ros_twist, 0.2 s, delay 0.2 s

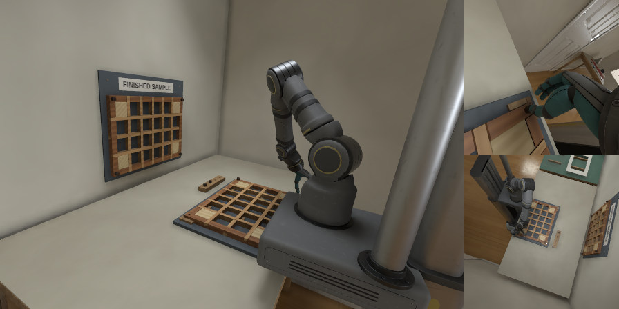R 148 -342 854, 0 0 -100, -88 -48 0, 21, tips 13 22 104, 20 56 105, 5 56 105. Base. Camera 71 606 1236, 39 -88 -27, -90 -43 9

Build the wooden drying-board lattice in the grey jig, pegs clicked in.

twist: {linear: {x: 0.212, y: 0.048, z: 0.010}, angular: {x: 0.01, y: -0.01, z: 0.56}}
gripper: {position: 0.028}
thumb: {thumb_x: 0.000, thumb_y: 0.000, thumb_z: 0.000}
index: {index_x: 0.000, index_y: 0.000, index_z: 0.000}
middle: {middle_x: 0.000, middle_y: 0.000, middle_z: 0.000}
cmd_vel: {linear: {x: 0.000, y: 0.000}, angular: {z: 0.00}}
